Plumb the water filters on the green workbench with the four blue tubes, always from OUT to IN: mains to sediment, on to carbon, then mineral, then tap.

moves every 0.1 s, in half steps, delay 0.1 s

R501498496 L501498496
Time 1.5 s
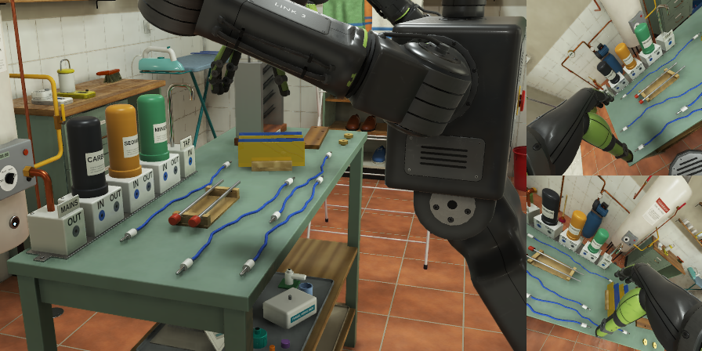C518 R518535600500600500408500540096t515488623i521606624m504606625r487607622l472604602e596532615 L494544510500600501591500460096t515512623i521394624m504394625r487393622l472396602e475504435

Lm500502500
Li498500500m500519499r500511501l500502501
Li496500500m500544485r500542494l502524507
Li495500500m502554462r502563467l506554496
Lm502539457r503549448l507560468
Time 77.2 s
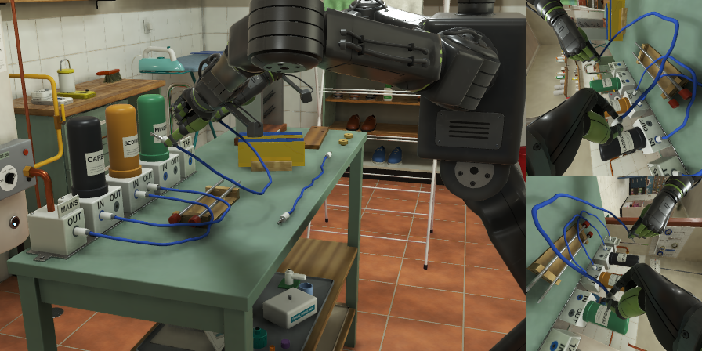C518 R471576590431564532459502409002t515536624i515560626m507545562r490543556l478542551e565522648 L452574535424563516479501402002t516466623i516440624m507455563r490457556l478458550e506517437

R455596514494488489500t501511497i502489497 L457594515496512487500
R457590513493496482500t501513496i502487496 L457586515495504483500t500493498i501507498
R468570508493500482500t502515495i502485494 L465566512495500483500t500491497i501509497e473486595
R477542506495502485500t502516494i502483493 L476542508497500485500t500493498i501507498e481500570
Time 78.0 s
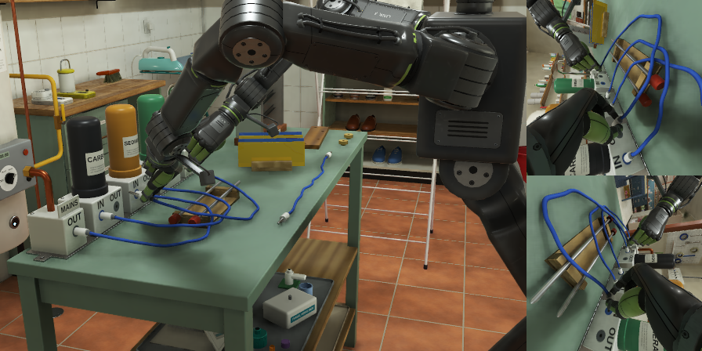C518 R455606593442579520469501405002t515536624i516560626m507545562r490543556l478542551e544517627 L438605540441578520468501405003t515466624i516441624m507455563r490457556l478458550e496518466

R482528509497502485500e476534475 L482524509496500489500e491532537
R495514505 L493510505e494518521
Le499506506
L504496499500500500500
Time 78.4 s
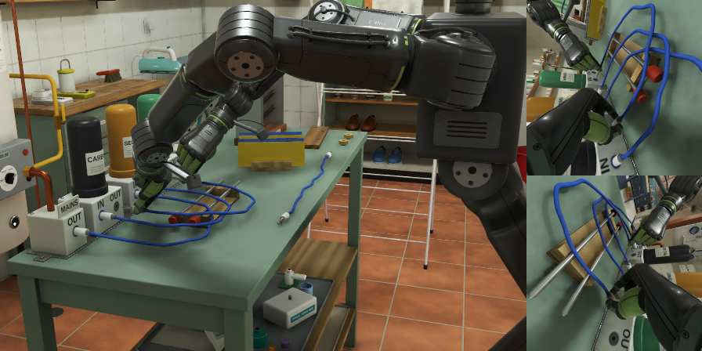C518 R451612595450584518468501405002t515535624i516560626m507545562r490543556l478542551e540523622 L434611541448584517469500405002t515465624i516440624m507455563r490457556l478458550e494523472

hold
hold
hold
hold
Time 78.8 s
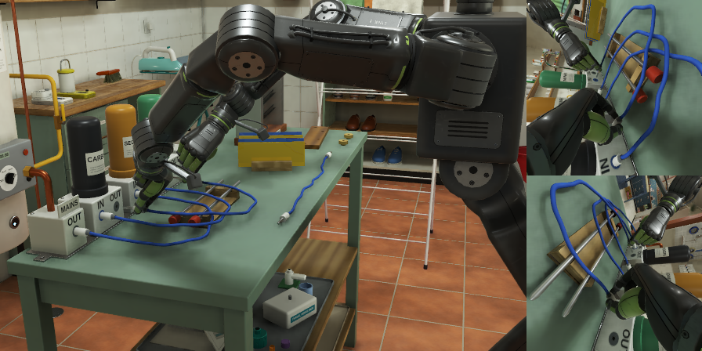C518 R452612595449584518468501405002t515535624i516560626m507545562r490543556l478542551e540523622 L434610541448584518469500405002t515465624i516440624m507455563r490457556l478458550e494523473

hold
hold
hold
hold
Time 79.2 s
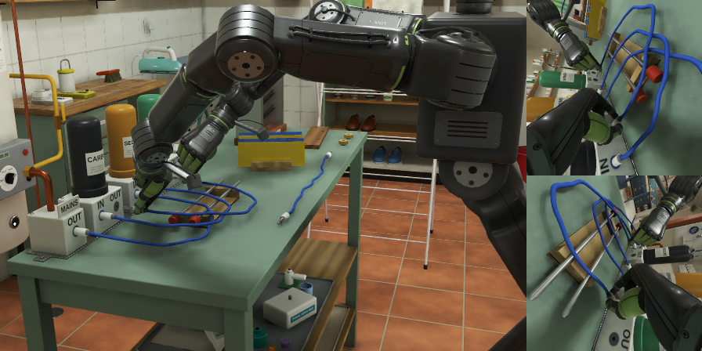C518 R452612594449584518468501405002t515535624i516560626m507545562r490543556l478542551e540523622 L434611541448584517469500405002t515465624i516440624m507455563r490457556l478458550e494523472

R502496500
hold
R502496500
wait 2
R493494503498494498500 L493496503
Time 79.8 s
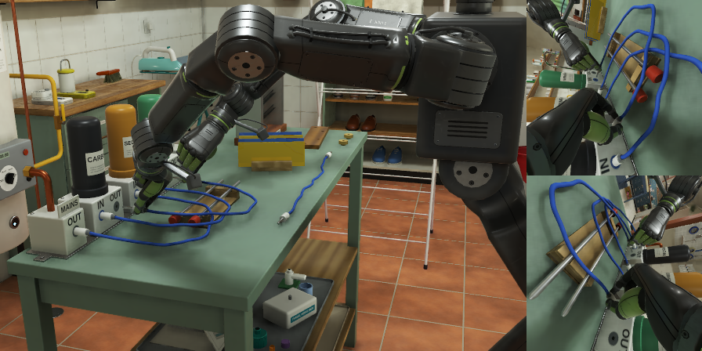C518 R452612595449584518468501405002t515535624i516560626m507545562r490543556l478542551e540522622 L434610541448584517469501405002t515465624i516440624m507455563r490457556l478458550e494523472

R485492505499492496500e488518486 L485496503e498516512
R485494505 L485496503e496518511
R489498504 L487496504e499516508
R489498504 L489498504
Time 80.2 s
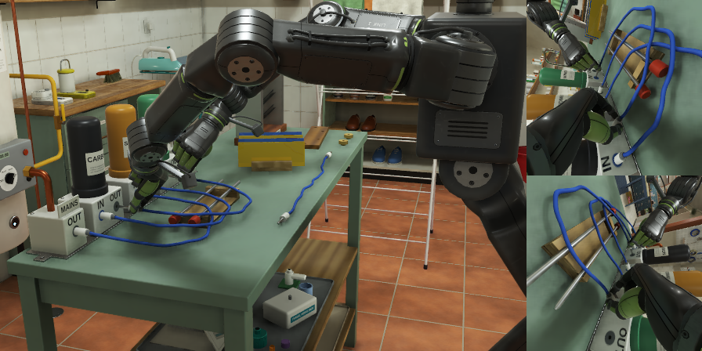C518 R449611595450585516471501404002t515535624i516560626m507545562r490543556l478542551e538524621 L432610542448584517469500405002t515465624i516440624m507455563r490457556l478458550e494524474

R491498504e497518495 L491498504
R495496503 L495496503
hold
hold
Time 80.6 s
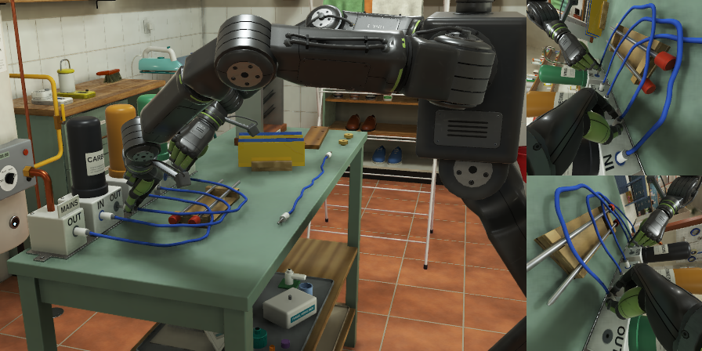C518 R446611596450585516471501404002t516535624i516560626m507545562r490543556l478542551e538526620 L429610543448584517469500405002t515465624i516440624m507455563r490457556l478458550e494526475

hold
R500498502t501515495i502486495m500500501r500500501l500500501 L500496500t500488496i502511496m500500501l500500501
R499498506t502519493i503481493 L498496502t501484494i503515494e497514506
R495498505 L495498503i503516494e497520504
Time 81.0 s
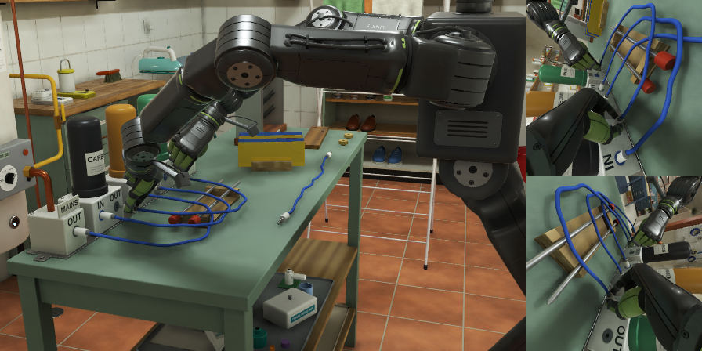C518 R446611596450585516471501404002t516535624i516559626m507545562r490543556l478542551e538527620 L428610543448584517469500405002t515465624i516441624m507455563r490457556l478458551e494526476

R491496506t502521492i504479492r500500499l501500500e494522497 L491496503m500500499
R486496508t502524490i504475490 L487496504t501483494i502518493
R486498510t502528487i505472487 L487498506t501479492i503521491l501500500
R489500504t502531485i503468484 L489498504t502475490i504524489
